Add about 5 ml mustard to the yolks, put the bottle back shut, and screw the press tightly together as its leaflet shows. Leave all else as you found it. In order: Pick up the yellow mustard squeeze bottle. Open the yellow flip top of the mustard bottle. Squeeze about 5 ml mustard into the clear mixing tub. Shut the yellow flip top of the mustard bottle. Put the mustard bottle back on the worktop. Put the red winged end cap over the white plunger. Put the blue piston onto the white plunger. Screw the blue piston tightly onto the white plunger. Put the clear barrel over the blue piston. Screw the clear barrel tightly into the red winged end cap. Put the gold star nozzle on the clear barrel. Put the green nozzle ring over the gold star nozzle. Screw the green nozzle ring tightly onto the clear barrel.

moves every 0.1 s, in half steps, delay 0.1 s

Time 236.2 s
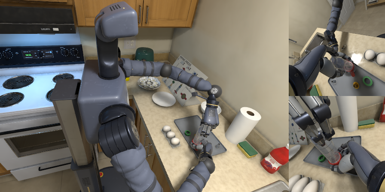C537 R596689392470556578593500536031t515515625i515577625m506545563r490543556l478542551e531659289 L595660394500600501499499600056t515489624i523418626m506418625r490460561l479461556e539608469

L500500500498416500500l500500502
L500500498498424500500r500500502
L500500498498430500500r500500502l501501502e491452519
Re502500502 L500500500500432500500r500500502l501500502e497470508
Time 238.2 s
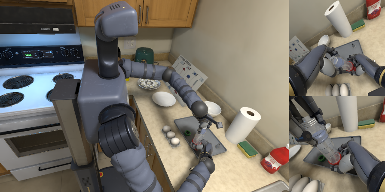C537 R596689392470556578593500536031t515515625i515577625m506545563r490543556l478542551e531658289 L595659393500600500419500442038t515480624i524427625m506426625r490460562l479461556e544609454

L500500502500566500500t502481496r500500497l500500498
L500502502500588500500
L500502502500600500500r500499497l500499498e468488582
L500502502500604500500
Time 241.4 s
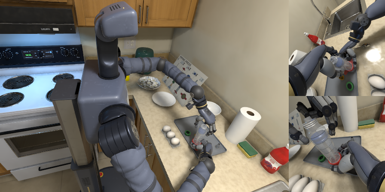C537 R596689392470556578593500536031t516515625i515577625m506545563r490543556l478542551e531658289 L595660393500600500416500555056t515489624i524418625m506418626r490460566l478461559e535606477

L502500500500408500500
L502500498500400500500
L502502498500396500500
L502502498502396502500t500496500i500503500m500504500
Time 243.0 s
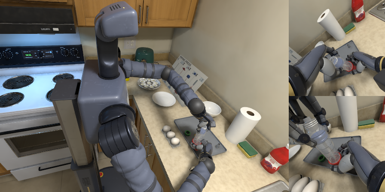C537 R596689392470556578593500536031t516515625i515577625m506545563r490543556l478542551e531658289 L595660393500600500403500474038t516479624i524427625m506426625r490460559l479460554e541609463

Re495506505 L500502502500604500500
L500502502498602500500
L500500500498592500500r500499499l500499499e477480547
L502500500498584500500
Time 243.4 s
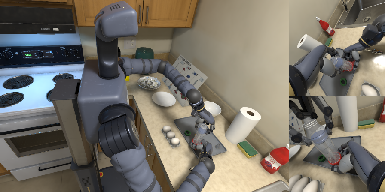C537 R596689392470556578593500536031t516515625i515577625m506545563r490543556l478542551e531659290 L595660393500600501415499553038t516480624i524427625m506426625r490459557l478459552e536606476

L504502501498580500500
Rt498522496 L502500500498578500500r499499499
L502500502498574500500
L502502500498576500500
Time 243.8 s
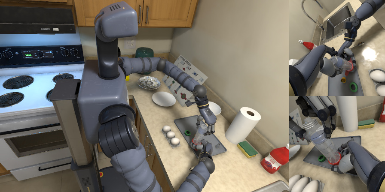C537 R596689392470556578593500536031t516515625i515577625m506545563r490543556l478542551e531659290 L595660394500600500452500588038t516480624i524427625m506426625r490458557l478458551e535607477

L502500500500580500500
L502502500500584500500
L502502498500594500500
L502502498500594500500
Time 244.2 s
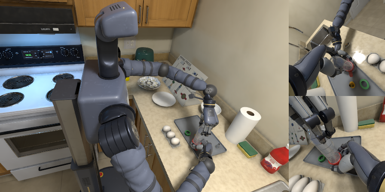C537 R596689392470556578593500536031t516515625i515577625m506545563r490543556l478542551e531659290 L595660394500600500514500599038t516480624i524427625m506426625r490458556l478458551e540612465

L502502498500580500500
L500500500500556500500t500489498i499505499m500506499
L500500500502528500500t500499500i500501500m500501500
Lt500501500i500499500m500499500
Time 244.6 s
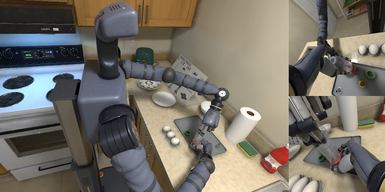C537 R596689392470556578593500536031t516515625i515577625m506545563r490543556l478542551e531659290 L595660393500600499554501584039t516480624i524427625m506426626r490458556l478458551e545611451

Lt500502500i500497500m500497500
L502502502500486500500t500503500i500496500m500496500
L502502500500462500500t500507500i500493500m500493500r500501502l500501501e487502547
L502502502500436500500t499507500
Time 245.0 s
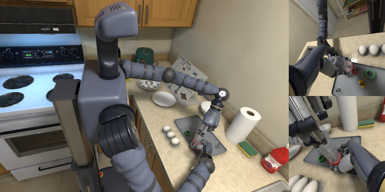C537 R596689392470555578593500536031t515515625i515577625m506545563r490543556l478542551e531659290 L595661393500600500543500590047t516484624i524422625m506421626r490458557l478459552e543611456

L499500504500414498500t499505500r500501506l501502506
L500500502500406500500
L498498500498410500500l501501503e470482570
L500498498498416500500r500500502l500500502
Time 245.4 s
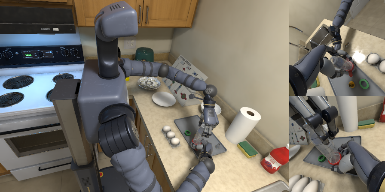C537 R596689392470556578593500536031t515515625i515577625m506545563r490543556l478542551e531659290 L595661394500600501479499598056t515489624i524418625m506417626r490459563l479461557e537610473

L500500498498420500500t500499500r500500502l500500502
L500500500498424500500t500499500e489484523
L500500500500424500500r500500502
L500500500500422500500l501500501
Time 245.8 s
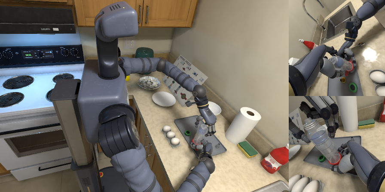C537 R596689392470556578593500536031t515515625i515577625m506545563r490543556l478542551e531659290 L595661394500600500428500569055t515489624i524418625m506417626r490459565l478461559e534606478

L501500496500418500500
L500502498500412500500
L502500498500404500500
L502500498500396500500r500501501
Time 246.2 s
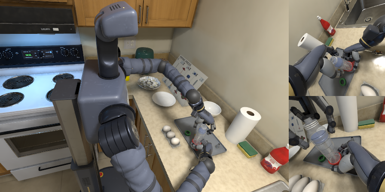C537 R596689392470556578593500536031t515515625i515577625m506545563r490543556l478542551e531659290 L595660393500600499401500510055t515489624i524418625m506417626r490459565l479461559e538608471

L502502498502394500500t500499500i500501500m500501500e534510416
L502502498502406502500t500491500i500509500m500510500
L500500500502424502500t500488500i500512500m500512500
L498500500502450502500t500498500i500501500m500501500
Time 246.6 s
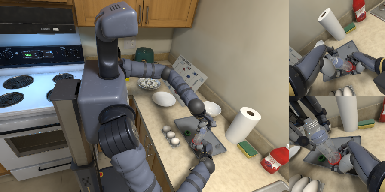C537 R596689392470555578593500536031t515515625i515577625m506545563r490543556l478542551e531659290 L595660393501600499417500444042t515482625i524426625m506425626r490460566l479461560e544611455

Lt500494499i499501500m500501499r500500498l500500499
L500502502502496500500t501487497i499504499m500505497r500500497l500500497
Lt502479495i499511498m500511497
Lt501482496r500500497
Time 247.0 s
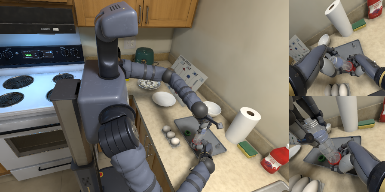C537 R596689392470556578593500536031t515515625i515577625m506545563r490543556l478542551e531659290 L595660393501600500422500437039t515479624i524426625m507424625r490460564l479461557e544611452

L500500500500504502500t501482496i499511498m499511498r500500497l501499498
L500500500500526500500l501499498
L502500500500552500500r500500497l501499498e489484549
L502500502500578500500r500499497l500500498
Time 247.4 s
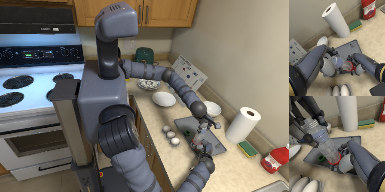C537 R596689392470556578593500536031t515515625i515577625m506545563r490543556l478542551e531659290 L595660393500600500411500453038t515479624i524427625m506426625r490460561l479460555e543610457

L500502502500596500500
L500502502500602500500t501481496r500499497l500500498e468486580
L500502502498602502500
L500502502498594502500e474480553
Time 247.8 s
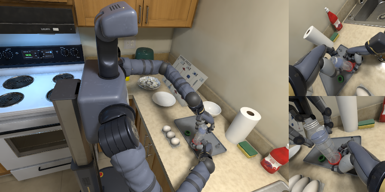C537 R596689392470556578593500536031t515515625i515577625m506545563r490543556l478542551e531659290 L595661393500600501403499526038t515479624i524427625m506426625r490459558l479460553e537607473

L502502502498586500500m501509498r500499499l500499499
L502502502498580500500
L502502500498576500500
L504502501498574500500r500499499l500499499
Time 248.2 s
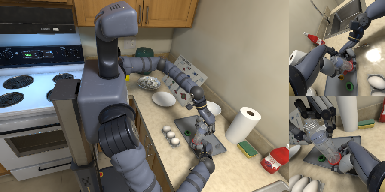C537 R596689392470556578593500536031t515515625i515577625m506545563r490543556l478542551e531659290 L595661393500600500436500577038t515479624i524427625m507426625r490458557l478459552e535605478

L502502500500574500500
L502502500500578500500e513536467
L502502500500582500500
Rt500522496 L502502500500590500500
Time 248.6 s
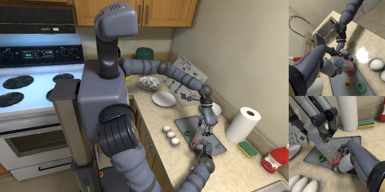C537 R596689392470556578593500536031t515515625i515577625m506545563r490543556l478542551e531659290 L595661394500600500489500599038t515479624i524427625m507426625r490458556l478458551e537611471

L502502500500596500500
L502502498500586500500
L502502498500568500500t500486497i499507499m500507498r500499500
L502500500502540500500t500495500i500502500m500502500r500499500
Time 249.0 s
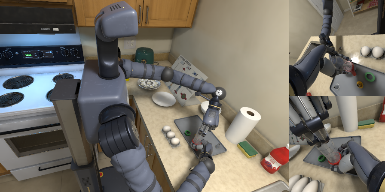C537 R596689392470556578593500536031t516515625i515577625m506545563r490543556l478542551e531659290 L595661393500600499549501587038t516479624i524427625m507426625r490458556l478458551e544612454

Lt500501500i500499500m500499500r500501500
Lt500502500i500498500m500498500r500501500
L500502500500494500500t500503500i500497500m500496500
L500502500500474500500t500504500i500496500m500496500
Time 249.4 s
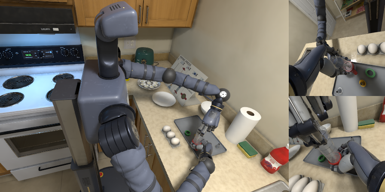C537 R596689392470556578593500536031t516515625i515577625m506545563r490543556l478542551e531659290 L595661393500600499553501585043t516482624i524425625m507423626r490458556l478458551e544611451

L502502502502448500500t499507500i500494500m500494500r500500503l500502503
L501500504500424500500r500501503l500501503e470508585
L500500502500408500500i499496500r500501507l501502506
L498500502500408500500t500501500l501501503
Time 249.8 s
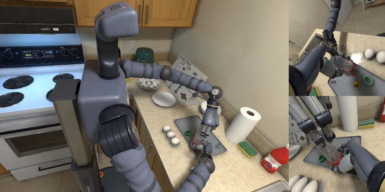C537 R596689392470556578593500536031t516515625i515577625m506545563r490543556l478542551e531659290 L595661394499600501494499600056t515489624i524418625m507418626r491459561l478460555e539613467

L498500500498412498500e473478563
L500500498498416498500r500501503l500500502
L498500498498422500500r500500502
L498500498498424502500r500500502e494494511
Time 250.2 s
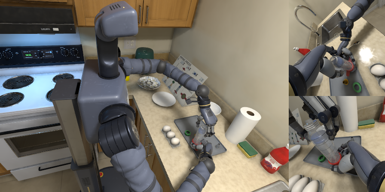C537 R596689392470556578593500536031t516515625i515577625m506545563r490543556l478542551e531659290 L595661394500600500443500582056t515489624i523418625m507417626r491460565l478460557e534607477

L500500500498422500500l500500502
L502500500500420500500
L502500498500416500500
L502500498500406500500l501501501
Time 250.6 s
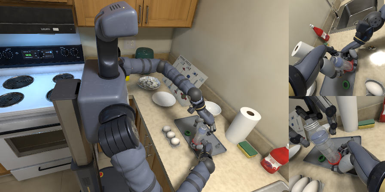C537 R596689392470556578593500536031t516515625i515577625m506545563r490543556l478542551e531659290 L595661393500600500406500535056t515489624i523418625m507417626r490460566l478460559e536609475

L502500498500400500500e531508436
L500500498502398502500
L500500498502404502500t500492500i500508500m500508500
L500502498502420500500t500488500i500512500m500512500
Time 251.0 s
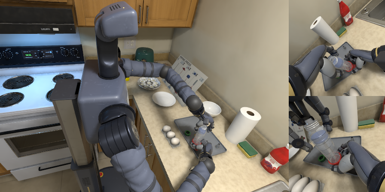C537 R596689392470556578593500536031t516515625i515577625m506545563r490543556l478542551e531659290 L595661393500600499407500463054t515488624i523419625m507419626r491460566l479461560e542612460

L500502500502446500500t500492500i500508500m500508500e513506449
L500502502502474502500t500495499i500501500m500502499l500500499
Lt501489498i500502499m499504498r499500498l500500498
Lt502482496i499507499m499508497r500500497l500500497
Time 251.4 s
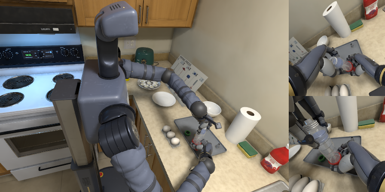C537 R596689392470556578593500536031t516515625i515577625m506545563r490543556l478542551e531659290 L595661393500600499419500441040t515480624i524425625m507424625r490460565l479461559e544613453

L500500500m499509497l501500497
Lt502481496i499510498m500512497r500500497
Li499510498r500500497l501499497
Rt499523495i502478496 L500500502500506500500t502479495i499512498m500513497
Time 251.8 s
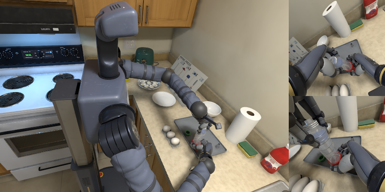C537 R596689392470556578593500536031t516515625i516577625m506545563r490543556l478542551e531659290 L595661393500600500419500441038t515479624i524427625m507425625r490460562l480461556e544613453

L500500502500528500500t502476494i499512498r500500497l500500498
L500500500500556500500m499513496r500500497l500500498
L500502502500582500500t501475493l500500498e480484570
L500502502500598500500r499499498
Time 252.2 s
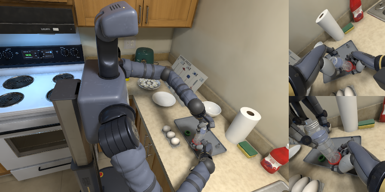C537 R596689392470556578593500536031t516515624i516577626m506545563r490543556l478542551e531659290 L595661393500600500403500476037t516479624i524427625m506426625r491460558l479460553e541611463

L500502502500604500500l500499499
L502502502498600500500e468486566
Rt499521496i502479496 L502502502498586500500
L502502502498570500500t500476494r500499499l500499499
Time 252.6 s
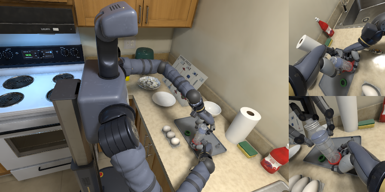C537 R596689392470556578593500536031t516515624i516577626m506545563r490543556l478542551e531659290 L595661393500600501412500547037t516479624i524427625m506426625r490459557l479460552e535608476

L502502500498560500500
L502502500498554500500
L502502500500552500500t500477494i499511497m500512496r500499499
L502502500500552502500
